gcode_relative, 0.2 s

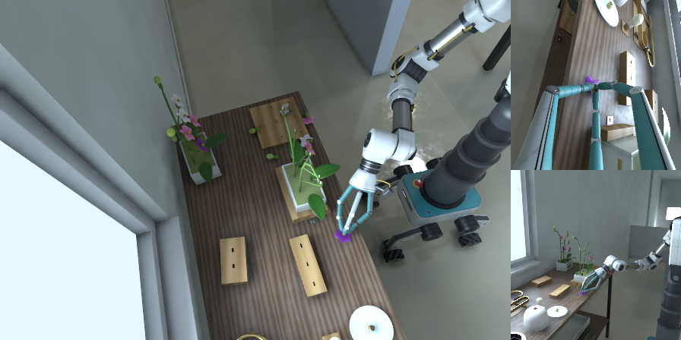R 577 207 28, 45 62 -64, 89 -26 38, 8, tips 0 -11 200, 9 5 200, -8 5 200. Base. Camera 812 496 1079, 1 -48 -88, -98 18 -10

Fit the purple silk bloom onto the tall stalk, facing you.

G91 G1 X-2.2 Y-2.8 Z19.0 A0.0 B0.0 C0.0 S0.0
